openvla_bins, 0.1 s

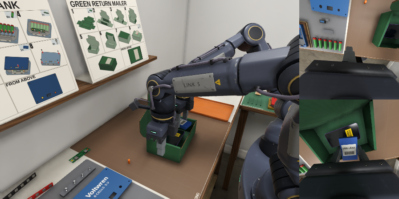R 141 99 891, 0 89 45, 65 -34 68, 50. L 35 160 620, 0 89 45, 45 -40 80, 0. Base. Camera 593, 0 -89 -45

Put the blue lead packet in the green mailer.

115 133 119 128 112 119 92 128 128 128 128 128 128 1 128 128 128
